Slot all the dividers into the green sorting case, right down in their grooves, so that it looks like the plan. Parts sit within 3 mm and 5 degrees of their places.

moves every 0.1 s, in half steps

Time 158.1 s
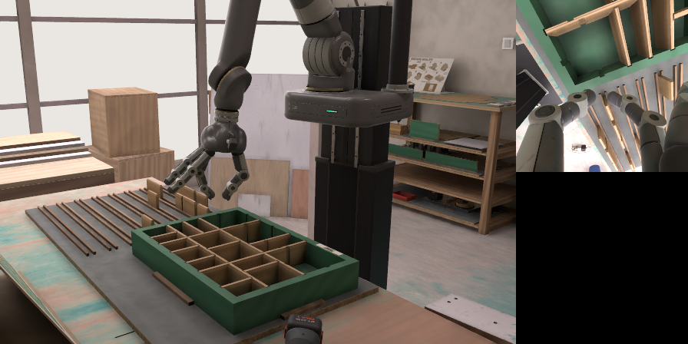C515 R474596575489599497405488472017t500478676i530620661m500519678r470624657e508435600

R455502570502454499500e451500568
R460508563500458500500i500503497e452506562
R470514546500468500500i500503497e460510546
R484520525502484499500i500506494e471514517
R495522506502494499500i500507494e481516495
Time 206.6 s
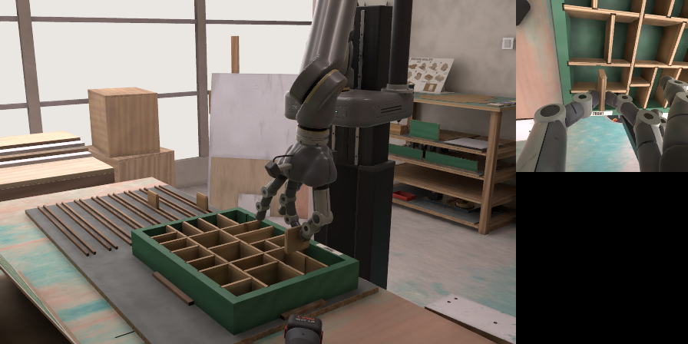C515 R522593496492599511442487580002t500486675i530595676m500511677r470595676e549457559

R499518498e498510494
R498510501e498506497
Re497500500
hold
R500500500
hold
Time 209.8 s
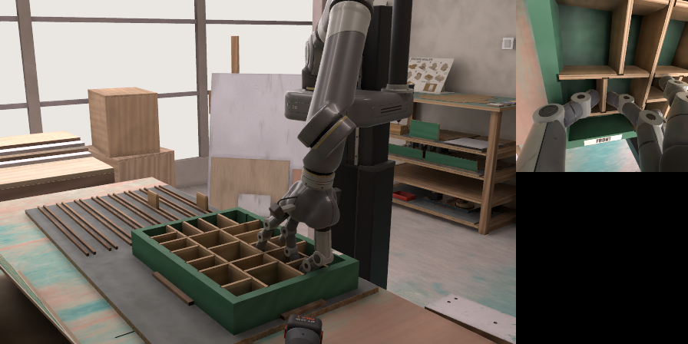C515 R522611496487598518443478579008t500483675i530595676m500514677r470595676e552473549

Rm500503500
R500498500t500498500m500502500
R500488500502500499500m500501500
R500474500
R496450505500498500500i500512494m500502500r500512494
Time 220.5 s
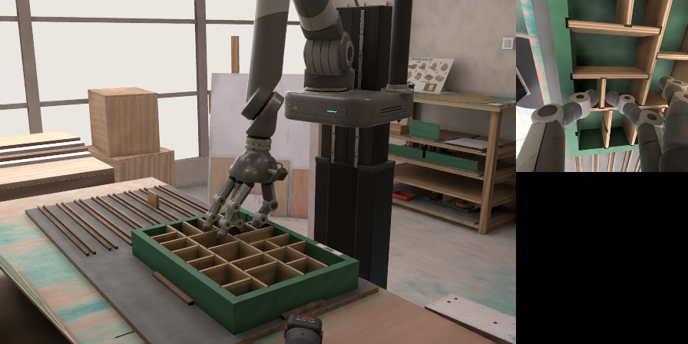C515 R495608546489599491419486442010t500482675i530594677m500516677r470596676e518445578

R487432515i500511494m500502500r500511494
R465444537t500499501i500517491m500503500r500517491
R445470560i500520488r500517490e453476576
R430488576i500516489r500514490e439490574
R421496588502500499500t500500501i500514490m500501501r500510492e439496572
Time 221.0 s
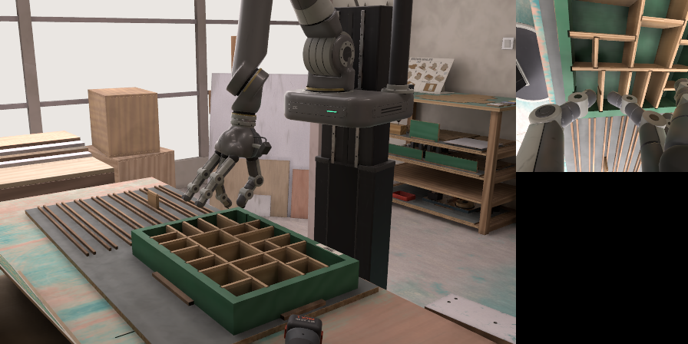C515 R484596558488599491420485442016t500479676i530614665m500519677r470614666e509436597

R417500593i500510492r500510492e447500568
R417502593500500497500r500507494e452502566
R416500594e457504566
R413500594502500499500r500501499e461506565
R416500594i500501499r500504496e461510570
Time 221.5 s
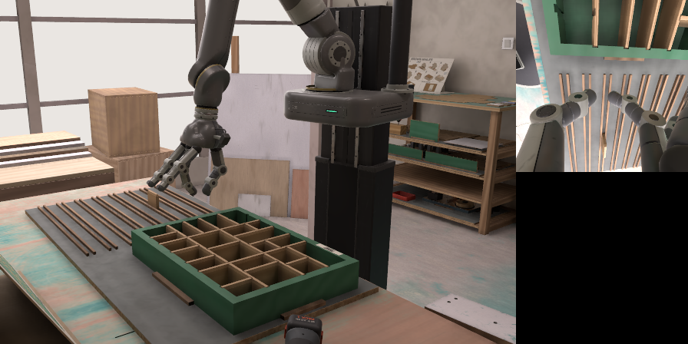C515 R461596583490599491420487442017t500479676i530624658m500519678r470621660e496437615

R416500594503500500500e459512579
R416500594e463516581
R416500594502500499500t500499500
R417500593
R418500590
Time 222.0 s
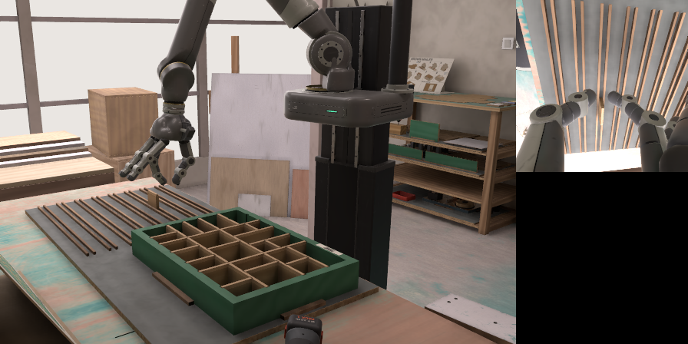C515 R437596609491599493420489442017t500479676i530625657m500519678r470622660e486442638

R430504576
R446510561503502500500
R467516535
R485522514
R497524502
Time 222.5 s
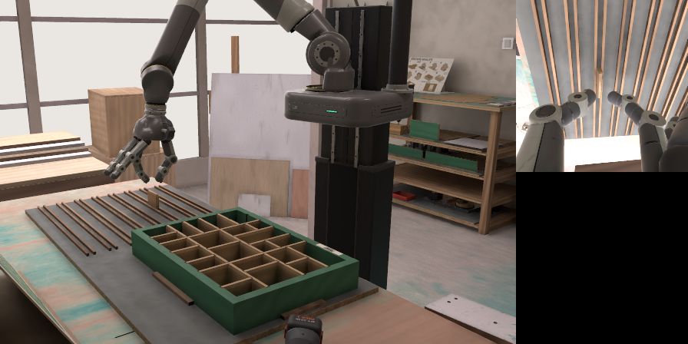C515 R424600623492599494419489442018t500478676i530625657m500519678r470622660e480448647

R500520500
R500512500
R500504500
hold
hold
R500508500
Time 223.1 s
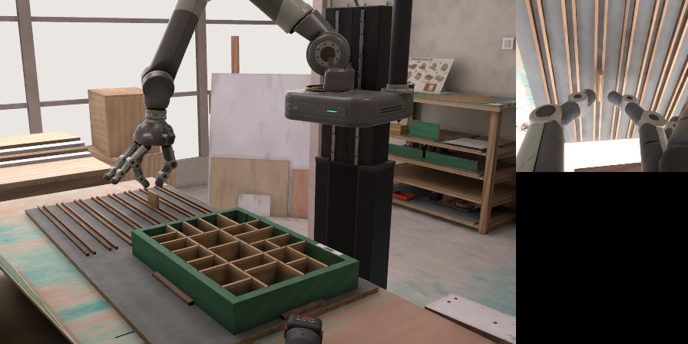C515 R424603623491599494419489442018t500478676i530625657m500519678r470622660e478450647

R500518500
R499526498
R499530498t500502499m500498499r500503497
R502530499t500505499i500498502m500494498r500502498
R502524499t500504500i500501500m500496500r500503497
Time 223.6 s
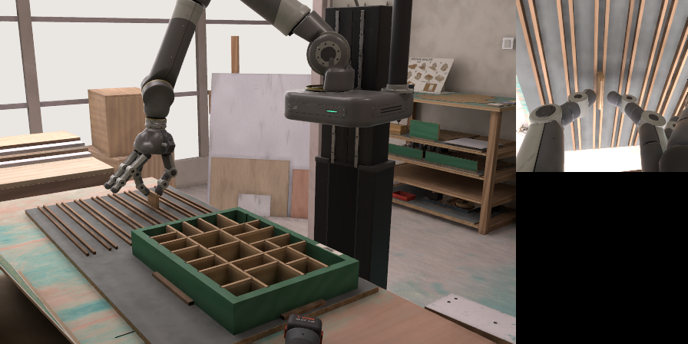C515 R424610623491599494419489442015t500479676i530624657m500517678r470621660e474454645

R500516500t500505500m500496500
R500510500t500504500m500497501
Rt500505500i500499500m500496500
Rt500501500m500499500
R500500500t500509496i500499501m500485493r500502498
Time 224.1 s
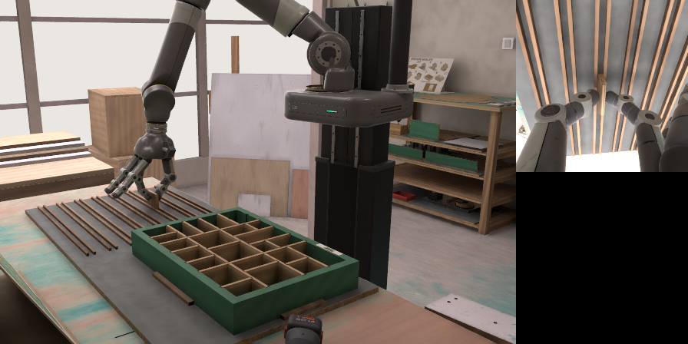C515 R424612623491599494419489442006t500484676i530621660m500514679r470621661e473456645

Rt500519491i500498502m500470484r500499501
R500498500t500526485i500495504m500460475r500495504
R500488500t500525486i500492506m500462476r500493505
R500474500t500526486i500491507m500462476r500492506
R500448500t500525487i500492506r500492505
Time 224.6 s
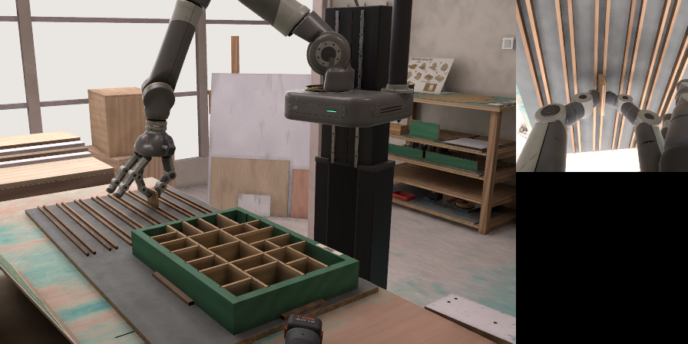C515 R424610623491599494419489442002t500487675i530614666m500512677r470613666e474454645

R502424499i500493505r500492505
R506418495499504498500i500497502r500493504
R515426486499510498500r500493504
R535452466500524500500r500493504
R555476443500538500500i500499501r500494503
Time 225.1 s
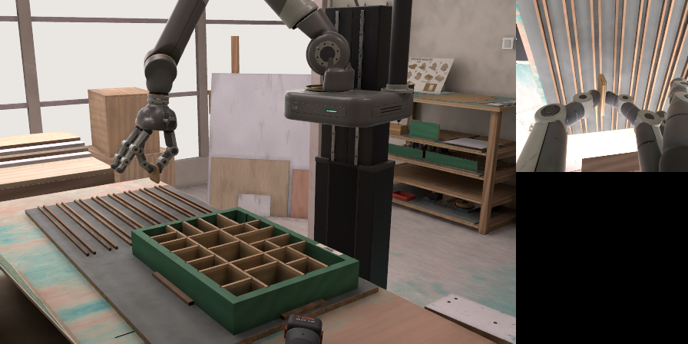C515 R428591619490599494414488450002t500487675i530608670m500512677r470602673e487441643

R566492435500546500500
R568498433500548500500
R569500435500548500500i500500499r500497501
R569500435500546500500e535486428
R566500435500546500500r500497501e534488442
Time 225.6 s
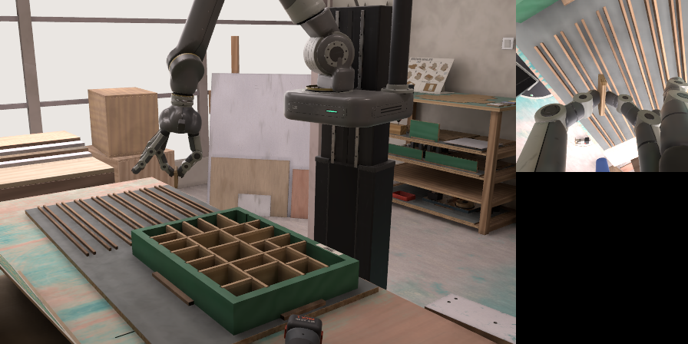C515 R447590601488599499401488493002t500487675i530604673m500512677r470596676e497434622

R564500436502546499500e532492446
R566500435502546499500e533494447
R569500432500548500500e536494445
R571500431500550500500e542496440
R571500431500550500500
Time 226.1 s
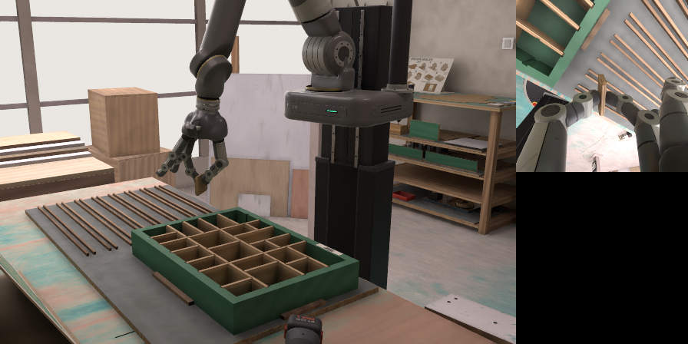C515 R466590583489599505408488537002t500487675i530602674m500512677r470595676e508432606

R573500427500552500500
R577500423500556500500
R573502427500552500500
R561506438500544500500
R543510460500530500500
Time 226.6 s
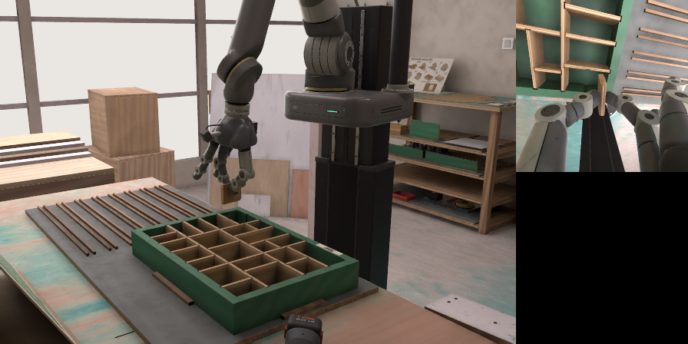C515 R485590565492599510436487576002t500487675i530602674m500512677r470595676e522434591

R521516479499514498500
R507520492499504498500
R500520500
R500514500
R500506500498500501500
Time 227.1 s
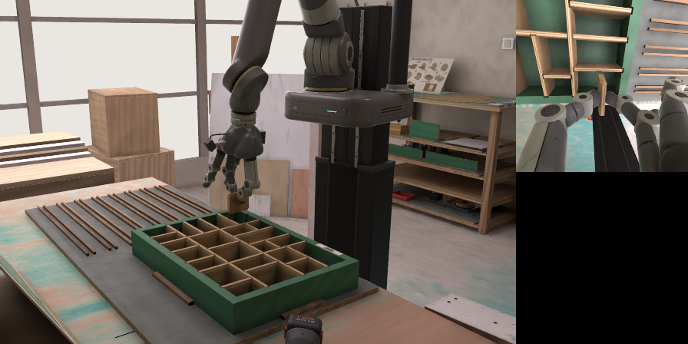C515 R488595562493599510441487580002t500487675i530602674m500512677r470595676e522437586

hold
hold
hold
R500504500500502500500
R500506500
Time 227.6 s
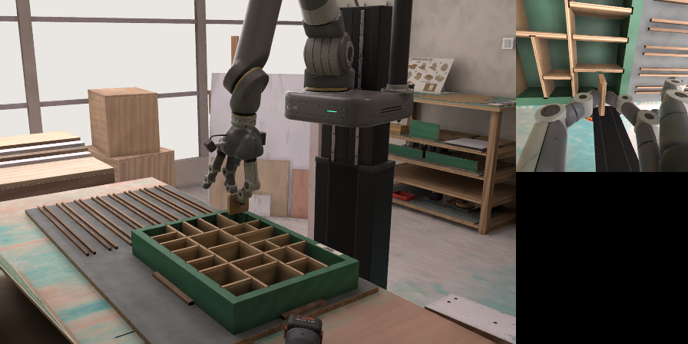C515 R488596562493599510442488581002t500487675i530602674m500512677r470595676e522437585

R500508500
R500508500
R500510500
R499512498
R500512500
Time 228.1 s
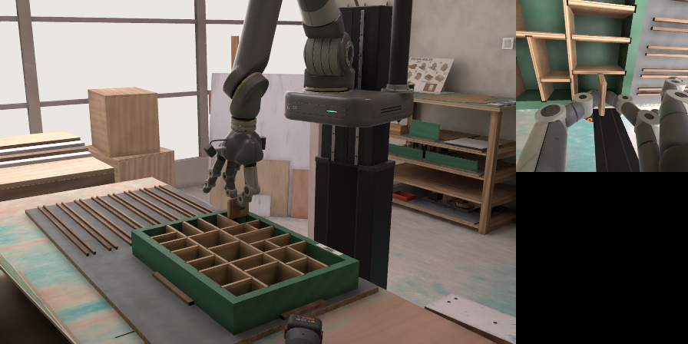C515 R488599562493599510442488581002t500487675i530602674m500512677r470595676e521439583

R500510500
R500510500499500498500
hold
hold
R500500500
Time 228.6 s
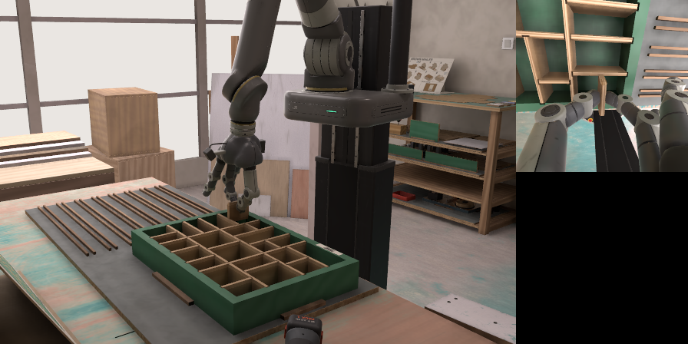C515 R488600562493599510442488581002t500487675i530602674m500512677r470595676e519440582

hold
hold
R500504500
R501508502
R501514502
R501520502
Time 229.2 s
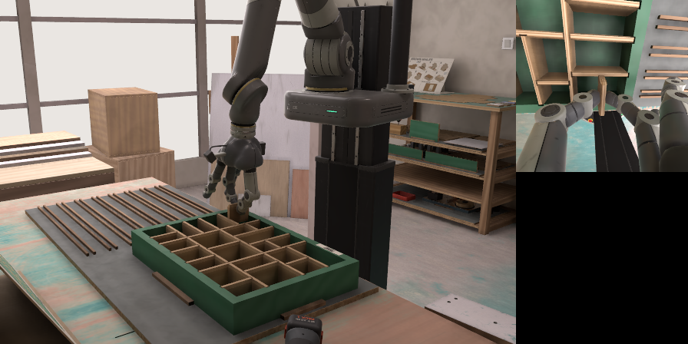C515 R488602562493599510442488581002t500487675i530602674m500512677r470595676e518442581

R500524500
R500526500
R500524500
R500524500t500521490i500506497m500466481
R500518500t500509496i500502499m500485493
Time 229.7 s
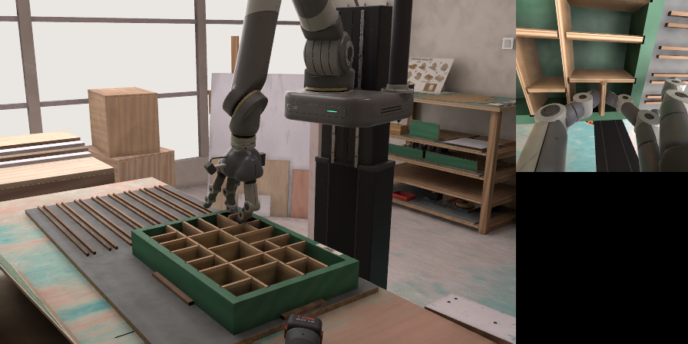C515 R488609562493599510442488581002t500486675i530603674m500512677r470595676e516447576

R500512500t500499500i500499500m500500501
Rt500498500m500502500
Rt500497500i500498501m500502500
R500502500499500498500t500496500m500503499
Rt500496500i500505498m500503500r500505497
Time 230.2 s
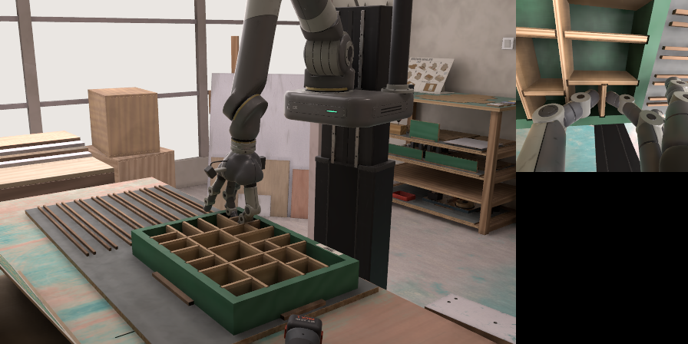C515 R489611562494599509442489581009t500483675i530602674m500515677r470595676e515448576

Rm500503500
Ri500502499r500505498
R500494500i500501500
R500486500
R501466502i500506496r500507496e509474526
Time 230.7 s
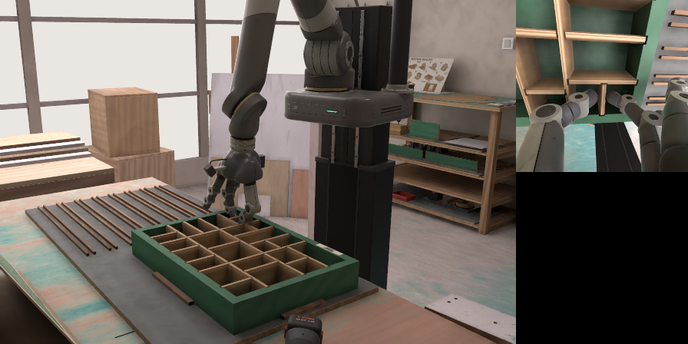C515 R488609562494599509442489581014t500481675i530606672m500518678r470601674e515447577

R500444503t500496500i500508495m500503500r500515491e516458541
R494428505t500488501i500514490m500512501r500516490e520450553
R489426508499500498500t500480501i500510492m500520501r500515489
R476424518498500497500t500478500i500506495m500521500r500510492
R466424528495500496500t500484500i500505496r500507494
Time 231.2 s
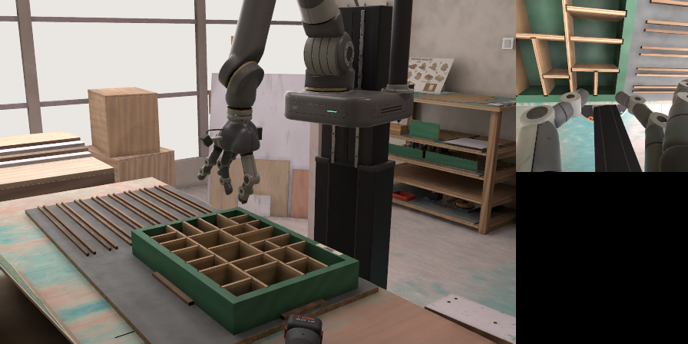C515 R486591564494600507442491581048t500464676i530616665m500535678r470620661e520434592

R458424534494500495500i500506495r500504496
R455424537492500493500i500505496m500503500
R457428533494500495500i500505496r500502499
R462432529495500494500i500505496
R475450519496500495500i500505496
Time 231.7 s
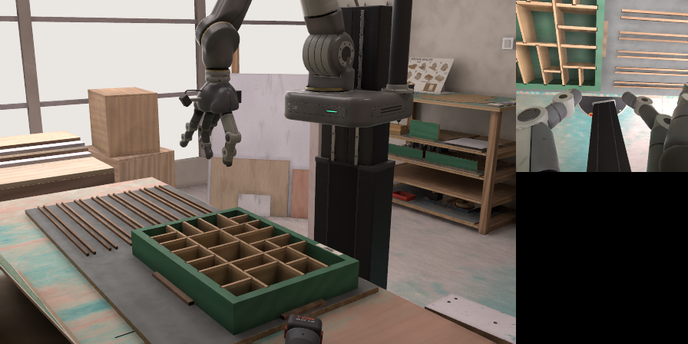C515 R475570572499600501442499581063t500456676i530622660m500542678r470625656e523424613

R486472511
R494488505
hold
Ri500502498
hold
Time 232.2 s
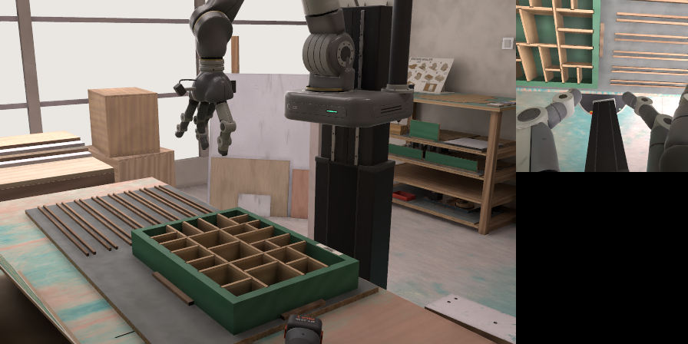C515 R473566574500600500442500581063t500456676i530623659m500542678r470625657e524423615

hold
hold
hold
Ri500503497
hold
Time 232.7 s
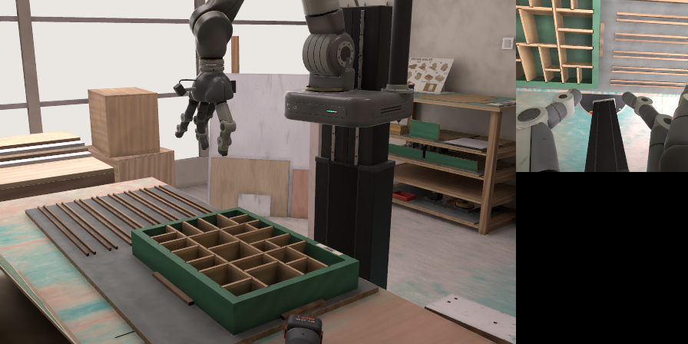C515 R473566574500600500442500581063t500456676i530623659m500542678r470625657e524423615

done
